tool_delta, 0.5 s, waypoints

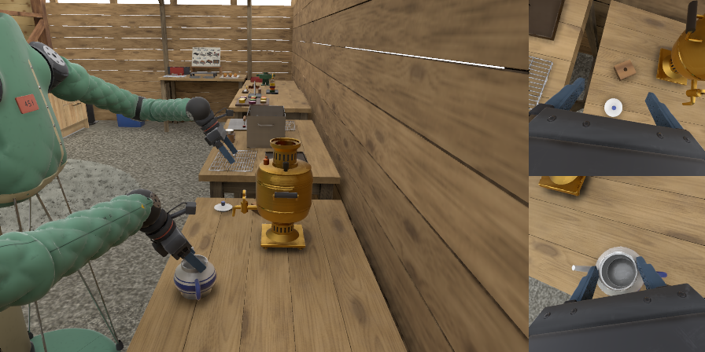R -171 535 814, 49 82 29, 51 0 -86, 67. L -113 414 1324, 58 82 0, 0 0 -100, 108. Base. Camera 628, 0 35 94, 100 -1 0

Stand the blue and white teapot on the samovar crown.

R574490454497500503490 L500500500 B500500500
